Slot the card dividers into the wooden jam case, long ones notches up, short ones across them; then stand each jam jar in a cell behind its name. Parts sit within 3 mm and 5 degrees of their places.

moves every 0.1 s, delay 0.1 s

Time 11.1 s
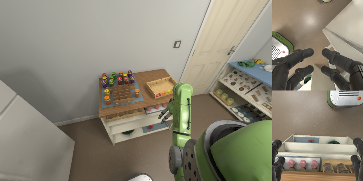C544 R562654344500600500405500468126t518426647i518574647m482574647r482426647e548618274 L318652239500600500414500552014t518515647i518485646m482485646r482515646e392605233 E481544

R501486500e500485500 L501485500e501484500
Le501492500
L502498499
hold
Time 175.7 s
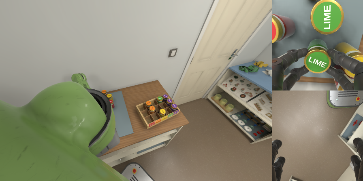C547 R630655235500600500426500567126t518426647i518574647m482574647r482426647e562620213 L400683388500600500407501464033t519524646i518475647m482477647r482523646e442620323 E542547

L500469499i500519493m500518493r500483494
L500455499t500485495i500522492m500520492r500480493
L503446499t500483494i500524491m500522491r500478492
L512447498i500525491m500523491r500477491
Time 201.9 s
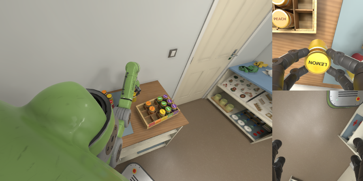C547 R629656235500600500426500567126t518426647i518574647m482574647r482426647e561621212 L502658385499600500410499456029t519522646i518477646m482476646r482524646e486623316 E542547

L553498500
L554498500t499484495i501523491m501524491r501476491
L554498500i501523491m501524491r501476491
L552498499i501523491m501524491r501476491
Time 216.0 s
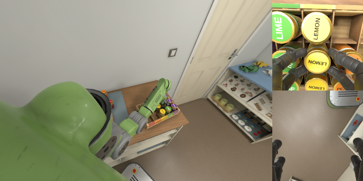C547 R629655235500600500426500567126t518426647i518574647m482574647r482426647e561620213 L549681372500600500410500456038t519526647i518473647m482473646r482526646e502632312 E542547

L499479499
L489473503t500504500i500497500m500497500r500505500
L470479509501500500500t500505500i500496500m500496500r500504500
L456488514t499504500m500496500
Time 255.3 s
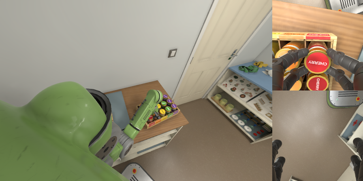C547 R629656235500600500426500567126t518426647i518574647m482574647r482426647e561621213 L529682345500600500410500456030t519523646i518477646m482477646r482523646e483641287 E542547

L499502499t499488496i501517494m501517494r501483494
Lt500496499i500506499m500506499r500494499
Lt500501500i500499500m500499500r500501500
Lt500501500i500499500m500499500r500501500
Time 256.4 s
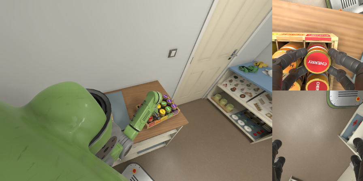C547 R629656235500600500426500567126t518426647i518574647m482574647r482426647e561621213 L529683345500600501410501456037t519526646i518473646m482474646r482527646e483641287 E542547

Lm500498500
hold
L500498500
L500487500
L502475499t500503500i500497501m500495501r500502500
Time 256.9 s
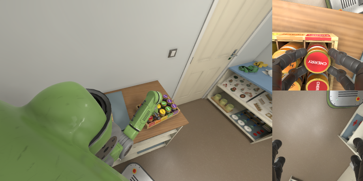C547 R629656235500600500426500567126t518426647i518574647m482574647r482426647e561621213 L529681345500600501410500456037t519526646i518473645m482473646r482527646e483640287 E542547

L513468495t500509500i500491501m500491501r500509500
L526466492t499514500i500486501m500486500r500514500
L535468490t499517500i500483500m500484500r500518500
L540471489t500518500i500482500m500482500r500518500
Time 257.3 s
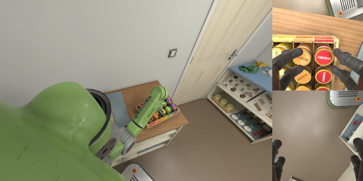C547 R629656235500600500426500567126t518426647i518574647m482574647r482426647e561621213 L539667343500600501410500456065t518541646i518460647m482459647r482540647e489632290 E542547

L542473488499500500500t500518500i500481500m500482500r500518500
L542474488t500517500i500481500m500482500r500518500
L541474488t500517500i500482500m500482500r500518500
L540475488t500516500i500484500m500484500r500517500
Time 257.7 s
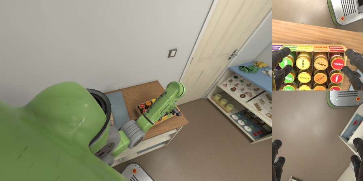C547 R629656235500600500426500567126t518426647i518574647m482574647r482426647e561621213 L557656338499600500410499456113t519564647i518436647m482436647r482563647e500621294 E542547

L534479490t500509500
L525484492t500504500
L513491495
hold
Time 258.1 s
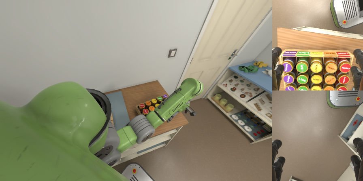C547 R629656235500600500426500567126t518426647i518574647m482574647r482426647e560621213 L568649335499600500410499456126t519574647i518426647m482426647r482574647e508614296 E542547

L498499500
hold
hold
hold
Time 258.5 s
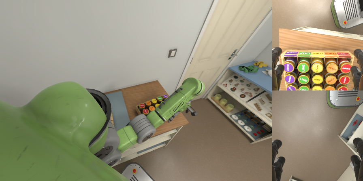C547 R629656235500600500426500567126t518426647i518574647m482574647r482426647e561621213 L569649335500600500410500456126t519574647i518426647m482426647r482574647e508615296 E542547

hold
hold
hold
hold
hold
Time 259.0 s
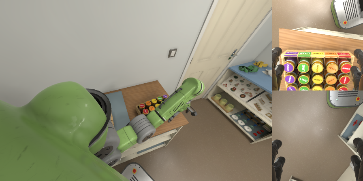C547 R629656235500600500426500567126t518426647i518574647m482574647r482426647e561621213 L569649335500600500410500456126t519574647i518426647m482426647r482574647e508615296 E542547

hold
hold
hold
hold
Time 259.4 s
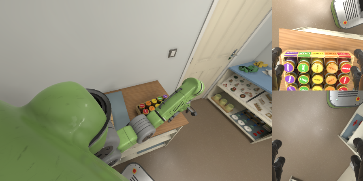C547 R629656235500600500426500567126t518426647i518574647m482574647r482426647e561621213 L569649335500600500410500456126t519574647i518426647m482426647r482574647e508615296 E542547

hold
hold
hold
hold
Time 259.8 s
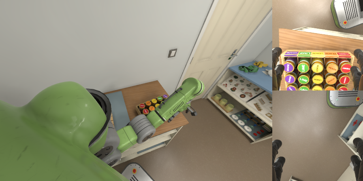C547 R629656235500600500426500567126t518426647i518574647m482574647r482426647e561621213 L569649335500600500410500456126t519574647i518426647m482426647r482574647e508615296 E542547

done
